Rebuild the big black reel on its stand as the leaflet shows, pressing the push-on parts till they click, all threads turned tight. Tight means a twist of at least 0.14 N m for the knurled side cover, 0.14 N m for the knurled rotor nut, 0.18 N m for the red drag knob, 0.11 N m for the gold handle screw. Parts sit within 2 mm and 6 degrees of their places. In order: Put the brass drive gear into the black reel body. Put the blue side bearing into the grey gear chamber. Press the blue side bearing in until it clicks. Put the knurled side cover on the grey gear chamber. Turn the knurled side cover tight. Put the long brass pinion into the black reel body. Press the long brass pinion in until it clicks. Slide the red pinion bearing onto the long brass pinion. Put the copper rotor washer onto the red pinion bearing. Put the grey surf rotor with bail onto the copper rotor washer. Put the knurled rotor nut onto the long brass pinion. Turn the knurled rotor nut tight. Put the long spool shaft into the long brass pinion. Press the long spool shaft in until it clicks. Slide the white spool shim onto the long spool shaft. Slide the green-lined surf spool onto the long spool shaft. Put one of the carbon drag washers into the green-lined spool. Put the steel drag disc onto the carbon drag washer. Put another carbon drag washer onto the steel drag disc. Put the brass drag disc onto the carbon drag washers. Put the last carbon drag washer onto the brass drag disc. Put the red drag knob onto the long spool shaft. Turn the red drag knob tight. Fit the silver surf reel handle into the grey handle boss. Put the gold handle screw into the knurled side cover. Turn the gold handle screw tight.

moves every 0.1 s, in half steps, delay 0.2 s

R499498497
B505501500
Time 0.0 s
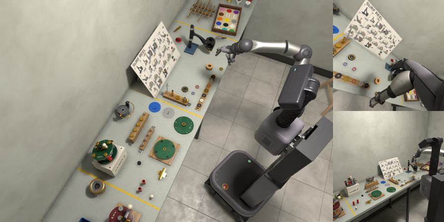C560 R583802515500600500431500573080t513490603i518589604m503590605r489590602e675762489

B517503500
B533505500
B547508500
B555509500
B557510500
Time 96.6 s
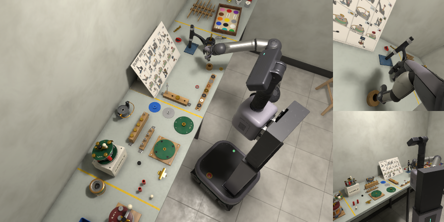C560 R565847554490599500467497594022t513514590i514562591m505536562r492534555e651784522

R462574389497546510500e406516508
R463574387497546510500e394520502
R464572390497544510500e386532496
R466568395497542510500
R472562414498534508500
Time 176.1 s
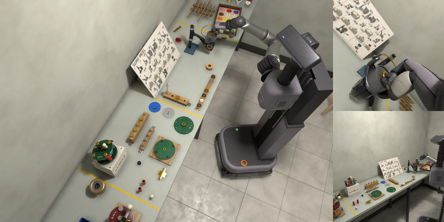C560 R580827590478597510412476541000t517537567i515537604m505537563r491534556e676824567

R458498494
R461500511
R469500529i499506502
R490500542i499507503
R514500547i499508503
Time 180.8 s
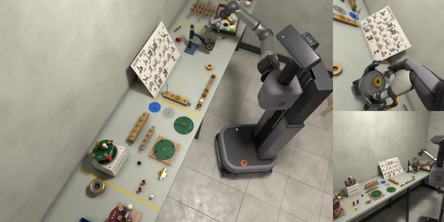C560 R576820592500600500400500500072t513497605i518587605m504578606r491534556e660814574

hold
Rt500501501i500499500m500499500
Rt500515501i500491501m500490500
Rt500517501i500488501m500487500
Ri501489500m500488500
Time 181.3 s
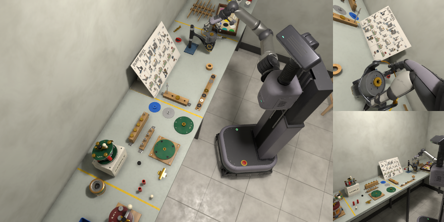C560 R576820592500600500400500500080t513490603i519588605m505588605r491534556e660814574

Rt500512500i501490499m500488500
Rt500513500i500489500m500488500
Rt500508500i500488500m500488500
Rt500505500i500489500m500493500
Rt500503500i500495500m500495500
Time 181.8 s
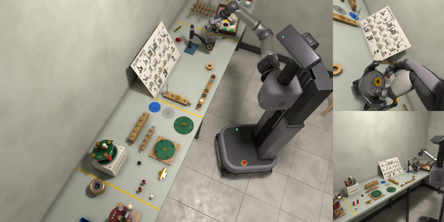C560 R576820592500600500400500500042t513514604i520569605m505568605r491534556e660814574

Rt501500500i500499500m500499500
Rt500505499i500498499m500497499r500500499
Rt500501500i500498500m500498500r500500499
Rt500505500i500497500m500497500
Rt500499500i500501500m500501500r500500501
Rt500499500i500501500m501500500r500500501
R499508497i500501500
R499520497
R499534497
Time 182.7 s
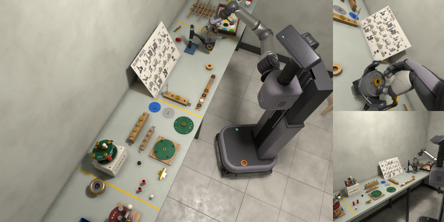C560 R576820592500600500400500500029t513519604i520561605m505561605r491534556e660814574

R501538498
R501532498
R499520497
hold
R499502497
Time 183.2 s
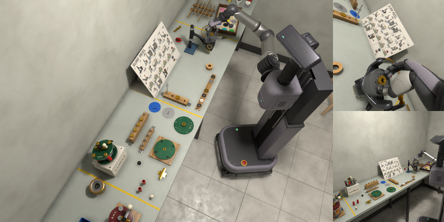C560 R576825592500600500400500500030t513518604i520561605m506560605r491534556e662815574

hold
hold
Rt500504500i500496500m500496500
hold
Rt500504500i500496500m500496500
Rt500504500i500496500m500496500
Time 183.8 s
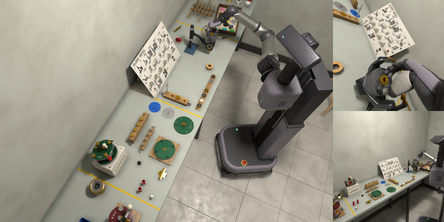C560 R576827592500600500400500500027t513519604i520559605m506559605r491534556e663816574

Ri500496500m500496500
Rt500499500i500496500m499500500
Rt500505499i499498499m499498499r500500499
Rt501515496i499494498m499493497r500500497
Rt502524491i498490496m500489495
Rt502520493i499491497m500491496
R499498497500504500500t502521493i499490497m500490496r500500498
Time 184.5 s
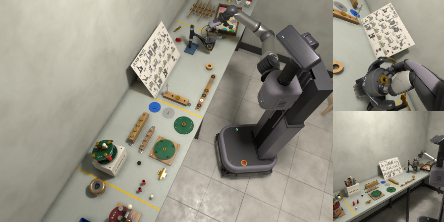C560 R576827592500600500400500500018t513524604i520555605m505554605r491534554e663816574

R499498497500516500500i499489497r500500498
R499498497500530500500r500500498
R499498497500540500500t502522492r500500498
R499498497500546500500m499489496r500500498
R499498497500546500500r500501498
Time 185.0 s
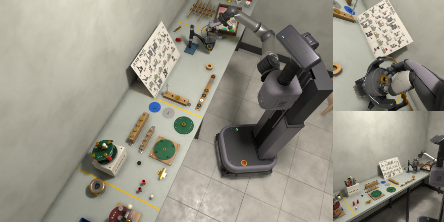C560 R576827592500600500400500510017t512524604i521554605m505554605r491534551e664816573

R499498497500548500500t504523491i498489496r500501498
R499498497500546500500r500501498
R498498499500548500500
R498498499500546500500
R498498499500548500500
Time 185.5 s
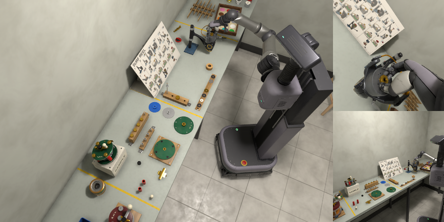C560 R576827592500600500409500541017t512524604i520554605m505554605r491535548e665815573

R499498497500546500500r500501499
R499498497500548500500
R499498497500546500500
R499498497501548498500
R499498497501546498500
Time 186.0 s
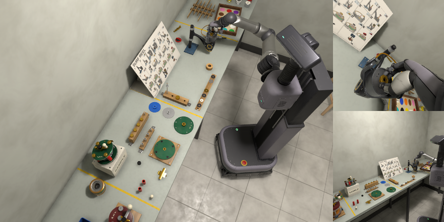C560 R576827592500600500427500568017t513524604i520554605m505554605r491536547e663814574

R498498499501544498500
R498498499500530500500
hold
hold
R499498497500502500500
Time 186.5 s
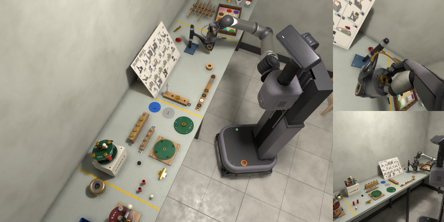C560 R576827592500600500450500586017t513524604i520554605m505554605r491536547e659811575

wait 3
Rt501511497i499495499m500495498
Rt500499500i500501500m500501500
Rt500498500i500502500m500502500
Rt500497500i500503500m500503500
Rt500497500i500504500m500503500
Rt500496500i500504500m500504500r500499502
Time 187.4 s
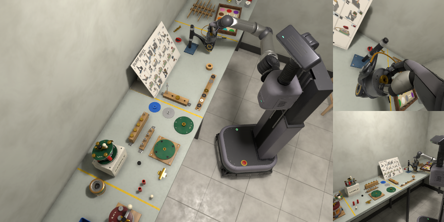C560 R576827592500600500450500587021t512522604i521556605m505556605r491536547e658811575

Rr500499504
Rr500499504
Rm501501500r500499505
Rr500499504
Ri499500500r500499504
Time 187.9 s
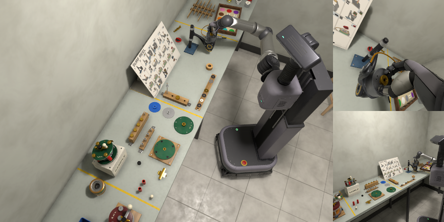C560 R576827592500600500450500587029t512518604i521560605m505560605r491535550e658811575

hold
hold
R500498500500462500500r500500501
R501498498500422500500
R500498500500390500500
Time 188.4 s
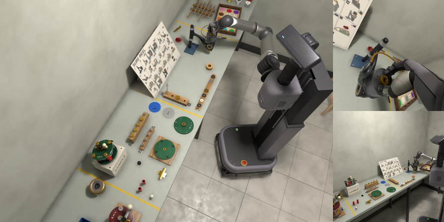C560 R576827592500600500448501585030t512518604i520560605m506561605r492534555e659811575

R501498498501378503500
R500498500501376503500
R500498500501380503500
R498498499501412503500
hold
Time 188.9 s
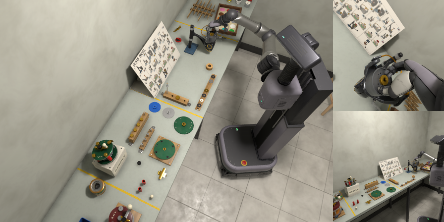C560 R577827592501600499405501530030t512518604i520560605m506561605r492534556e664815573

hold
hold
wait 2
Rt500504500i500496500m500495500
hold
Rt500504500i500496500m500495500
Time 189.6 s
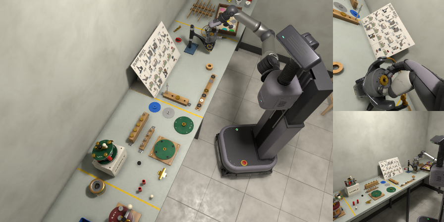C560 R576827592500600500400500501030t512518604i520560605m506561605r492534556e663815574

Rt500504500i500496500m500495500
Ri500496500m500495500
Rt500499500i500496500m499500500
Rt501505499i500499500m500497499
Rt502516496i499495498m499493497r500500498
Rt503523493i499491497m500489496
Rt502518494i499493497m500492496r500500497
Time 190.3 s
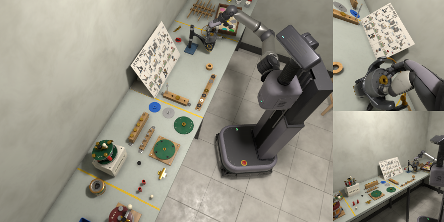C560 R576827592500600500400500501020t512521604i520555605m505555605r492534556e663815574

R499498497500508500500t502518494i499491497m500490496
R499498497501520498500t502518494r500500498
R499498497501534498500t502519494r500500498
R499498497500542500500r500500498
R501498498500546500500t502520493i498490497r500500498
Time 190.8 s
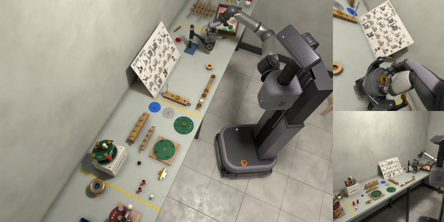C560 R576827592500600500400500506018t512524604i520554605m505554605r492534552e663815574

R501498498500548500500m499489496r500500498
R499498497500548500500t503521493r500501498
R499498497500548500500r500501498
R499498497502548501500t504522492i498489497m500489495
R499498497502546501500r500501499
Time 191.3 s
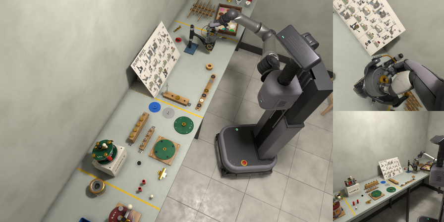C560 R576827592500600500409500541017t512524604i520554605m505553605r492535549e665814573

R499498497500546500500m500488495r500501499
R499498497500546500500t503523492i498488496
R499498497500548500500t503524491r500501499
R499498497500548500500
R499498497500548500500
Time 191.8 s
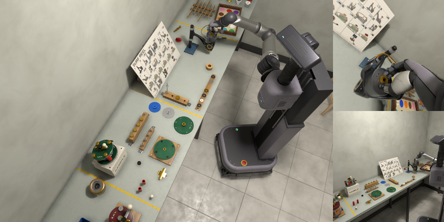C560 R576827592500600500426500568017t512524604i520554605m505553605r491536547e663813574

R499498497500546500500
R499498497500538500500
R499498497500524500500
hold
hold
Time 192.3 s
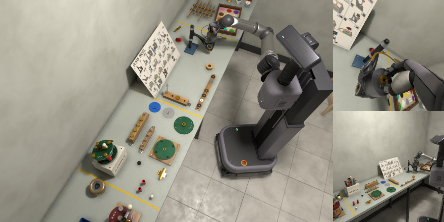C560 R576827592500600500448500585017t512524604i520554605m505553605r491536547e660811575

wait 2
Rt502513496i499494498m500494497
Rt500501500i500499500m500499500
Rt500498500i500502500m500501500
Rt500497500i500503500m500503500
Rt500497500i500504500m500504500
Rt500496500i500505500m500506500r500499502
Rt501497500i500503500r500499504
Ri500502500m500502500r500499504
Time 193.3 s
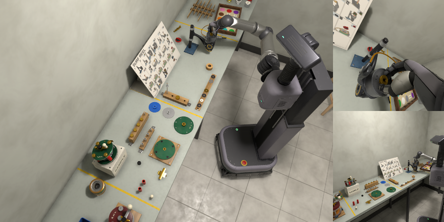C560 R576826592500600500450500587024t511520604i520557605m505557606r491536547e659811575

Rt501500500r500499505
Rr500499504
Rr500499504
hold
hold
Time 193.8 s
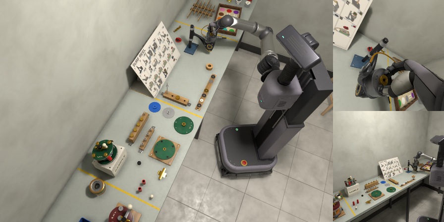C560 R576826592500600500450500587030t512518604i520560605m505561606r492535553e659811575

R499486497
R499472497
R499460497
R499458497
R499470497
